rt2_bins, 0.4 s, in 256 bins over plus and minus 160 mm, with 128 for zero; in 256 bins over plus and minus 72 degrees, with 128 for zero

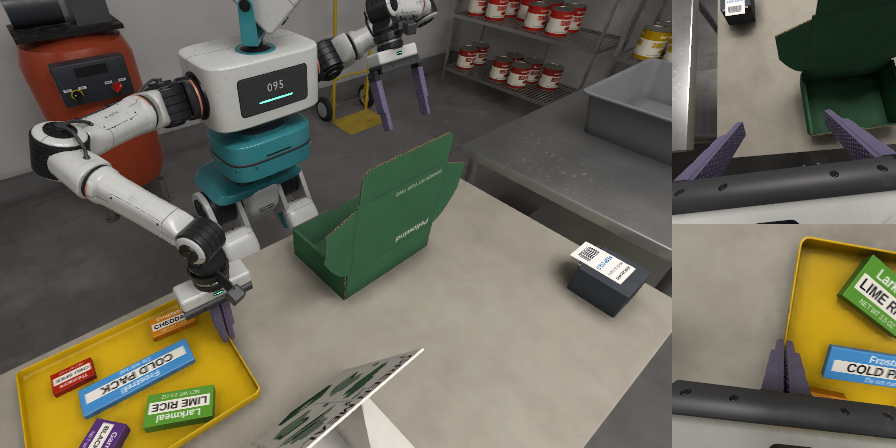R 492 -380 25, 0 -1 -100, -7 -100 1, 3. L 394 227 280, 46 0 -89, 0 -100 0, 128. Base. Camera 999 -523 734, -58 49 -65, 64 77 1

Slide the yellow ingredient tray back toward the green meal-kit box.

0 129 168 128 128 128 128 255 128 128 128 128 128 128 0 128 128 128
